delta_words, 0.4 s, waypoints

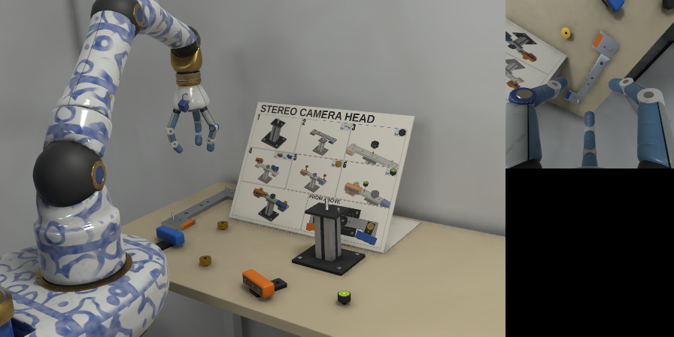R -170 417 1533, 1 100 -2, -82 1 58, 69, tips 0 -46 147, 36 20 147, -36 20 147. Base. Camera 603, -2 30 95, 100 7 0

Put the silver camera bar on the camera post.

R left 11 down 103 away 41 tipaway 1 ccw 1 close 8t500505500i500500500m500500500
